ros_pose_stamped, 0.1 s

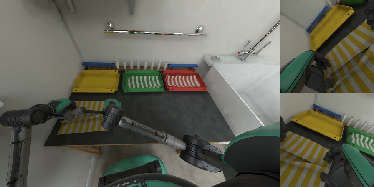R 418 77 35, 8 32 -95, 98 -20 2, 33, tips 15 23 124, 24 71 125, 7 71 125, -10 41 66, -21 39 59. L 454 256 35, 5 12 -99, -98 21 -3, 34, tips 15 -23 125, 23 -71 126, 6 -71 126, -10 -40 66, -21 -39 59. Base. Head -14 42. Camera 157 -20 500, 59 -18 -79, -24 -97 4
right_pose: {position: {x: 0.4176, y: 0.0765, z: 0.0354}, orientation: {x: -0.763, y: -0.625, z: -0.134, w: 0.098}}
right_gripper: {position: 0.0326}
right_thumb: {thumb_x: 0.0146, thumb_y: 0.0230, thumb_z: 0.1240}
right_index: {index_x: 0.0236, index_y: 0.0707, index_z: 0.1252}
right_middle: {middle_x: 0.0066, middle_y: 0.0706, middle_z: 0.1253}
right_ring: {ring_x: -0.0096, ring_y: 0.0405, ring_z: 0.0660}
right_little: {little_x: -0.0210, little_y: 0.0392, little_z: 0.0592}
left_pose: {position: {x: 0.4540, y: 0.2558, z: 0.0353}, orientation: {x: -0.629, y: 0.775, z: 0.031, w: 0.061}}
left_gripper: {position: 0.0336}
left_thumb: {thumb_x: 0.0146, thumb_y: -0.0226, thumb_z: 0.1248}
left_index: {index_x: 0.0234, index_y: -0.0712, index_z: 0.1255}
left_middle: {middle_x: 0.0065, middle_y: -0.0713, middle_z: 0.1256}
left_ring: {ring_x: -0.0096, ring_y: -0.0404, ring_z: 0.0660}
left_little: {little_x: -0.0212, little_y: -0.0387, little_z: 0.0593}
base: {forward: 0.0000, left: 0.0000, turn_left: 0.000}
head: {pan: -0.245, tilt: 0.733}

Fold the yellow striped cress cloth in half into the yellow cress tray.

right_pose: {position: {x: 0.4187, y: 0.0774, z: 0.0358}, orientation: {x: -0.741, y: -0.658, z: -0.108, w: 0.081}}
right_gripper: {position: 0.0342}
right_thumb: {thumb_x: 0.0147, thumb_y: 0.0220, thumb_z: 0.1240}
right_index: {index_x: 0.0236, index_y: 0.0713, index_z: 0.1252}
right_middle: {middle_x: 0.0065, middle_y: 0.0711, middle_z: 0.1252}
right_little: {little_x: -0.0208, little_y: 0.0391, little_z: 0.0592}
left_pose: {position: {x: 0.4501, y: 0.2564, z: 0.0349}, orientation: {x: -0.630, y: 0.775, z: 0.023, w: 0.050}}
left_gripper: {position: 0.0414}
left_thumb: {thumb_x: 0.0146, thumb_y: -0.0186, thumb_z: 0.1248}
left_index: {index_x: 0.0234, index_y: -0.0754, index_z: 0.1255}
left_middle: {middle_x: 0.0064, middle_y: -0.0750, middle_z: 0.1256}
left_ring: {ring_x: -0.0097, ring_y: -0.0401, ring_z: 0.0652}
left_little: {little_x: -0.0207, little_y: -0.0388, little_z: 0.0589}
